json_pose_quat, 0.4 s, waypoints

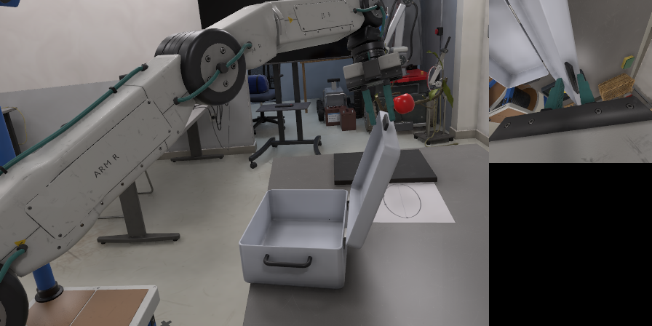R 802 489 324, 12 -38 -92, 97 -15 19, 27. Camera 644 -366 537, -16 93 -32, 99 13 -12
{"arm": {"position": [0.802, 0.489, 0.324], "rotation": [0.187, 0.753, 0.626, -0.077], "gripper": 0.027}}

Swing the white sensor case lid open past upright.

{"arm": {"position": [0.792, 0.485, 0.375], "rotation": [0.189, 0.753, 0.625, -0.076], "gripper": 0.078}}
